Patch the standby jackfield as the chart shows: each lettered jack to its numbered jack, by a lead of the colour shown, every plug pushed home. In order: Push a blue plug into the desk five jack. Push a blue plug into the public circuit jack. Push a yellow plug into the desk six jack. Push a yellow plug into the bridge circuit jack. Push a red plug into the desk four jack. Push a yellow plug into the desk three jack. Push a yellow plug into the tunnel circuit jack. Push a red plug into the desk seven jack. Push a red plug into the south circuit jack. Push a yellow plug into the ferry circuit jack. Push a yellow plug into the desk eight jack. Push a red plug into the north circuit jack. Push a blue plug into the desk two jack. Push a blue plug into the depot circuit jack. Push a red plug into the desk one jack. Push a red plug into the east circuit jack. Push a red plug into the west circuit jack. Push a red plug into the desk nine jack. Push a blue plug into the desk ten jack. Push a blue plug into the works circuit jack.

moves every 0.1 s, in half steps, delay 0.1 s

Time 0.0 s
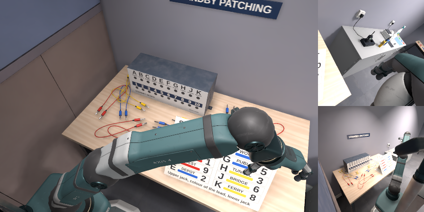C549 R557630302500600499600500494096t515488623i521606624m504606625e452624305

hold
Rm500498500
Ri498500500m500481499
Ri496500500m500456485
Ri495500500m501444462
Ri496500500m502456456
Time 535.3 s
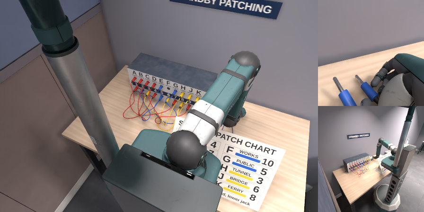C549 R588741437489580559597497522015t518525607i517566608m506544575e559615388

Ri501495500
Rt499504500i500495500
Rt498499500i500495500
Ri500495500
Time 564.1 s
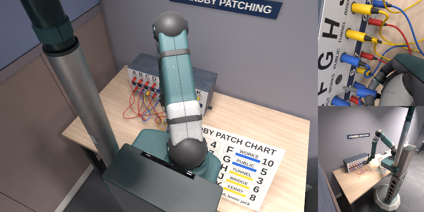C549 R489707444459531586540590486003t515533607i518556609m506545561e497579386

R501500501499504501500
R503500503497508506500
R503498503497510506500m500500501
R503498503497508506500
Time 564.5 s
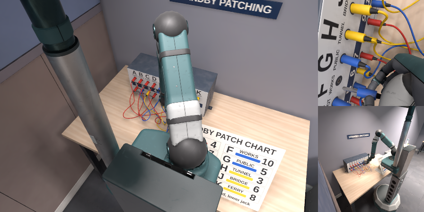C549 R489707444461531586538591484003t515532607i518556609m506545561e498579386

R503500503496510507500
R502500504496510507500
R502498504497508506500
R503498503497508506500
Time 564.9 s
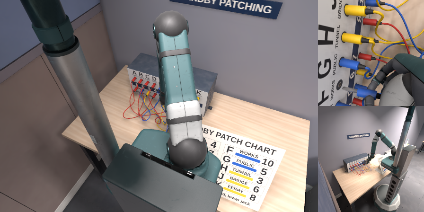C549 R490707445465532588532592480003t515532607i518556609m506545562e498578386

hold
R501500501499502501500
R503500506
R506500511499500499500
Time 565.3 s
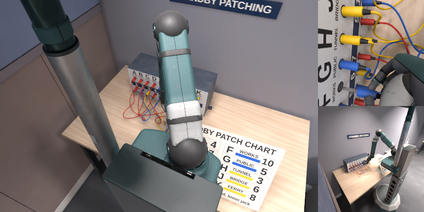C549 R490707445468532589529593477003t515532607i518556609m506545562e498578385

R508500512
R506500511
R505500507
hold
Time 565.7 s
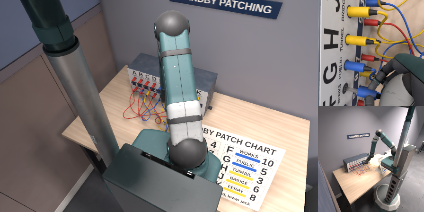C549 R491707447468533589530592477003t515532607i518556609m506545562e498578386

R501498501500500500500
hold
hold
R503500511501498499500
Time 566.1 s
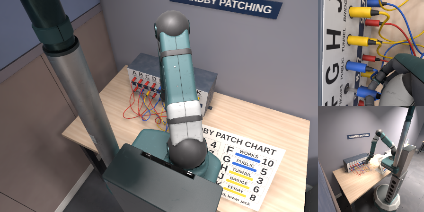C549 R492707448469533589530592476003t515532607i518556609m506545562e499578386

R507500522
R507498528503498497500t504511493i503485491
R509498529503498497500t504514492i504483490
R510496533504498496500t504516491i504481488
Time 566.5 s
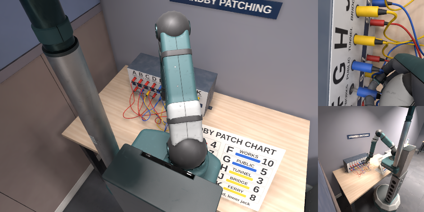C549 R493707450468533589532592477003t515533607i518556609m506545562e499579387

R512498538t505517490i505479486
R506498529t504519489i505477484
Rt505521487i506475481
hold
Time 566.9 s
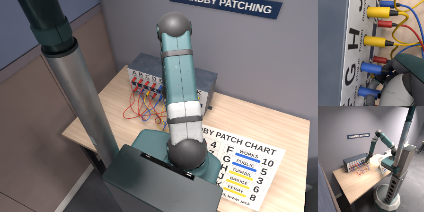C549 R494707453468533589534592478003t515534606i518557610m506545562e500580388

hold
R499498516503498500500t505518489i505478484m500499501
R495498509t504509496i502490492m500499505
R492498503501496499500t503497500i500505497m500499507
R490498499t502492501i499511498m500498509
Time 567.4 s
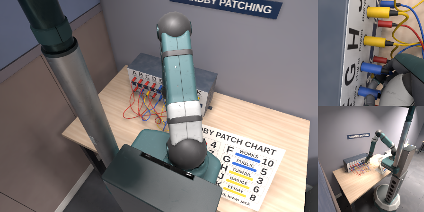C549 R494707453468532589534592479002t515534606i518557609m506544564e500580387

Rt502491502i499511499m500500503
R496500496t501493501i499510500m500500503
R490500481500498500500t500498500m500500504
R488496460499496499500m500500504
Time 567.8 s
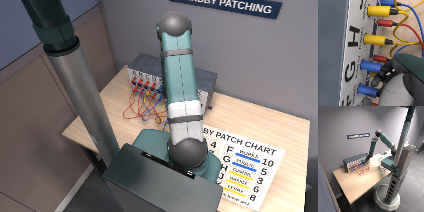C549 R493707453466532589534592480015t517526607i517568607m507544569e500579387

R495488442493494496500i500499500m499500506
R501474433485490492500i500497500m499501504
R487454437478478486500m500500501
R468434449476464481500
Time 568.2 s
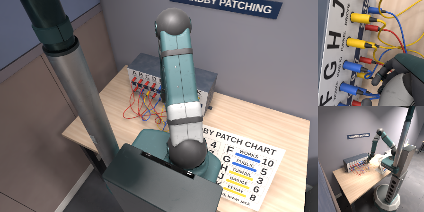C549 R492704442463538585538589477016t517526607i517570607m506543576e499574381

R450424469482454478500
R436424488489446479500m500500499
R424428510497442479500
R419436524503442481500
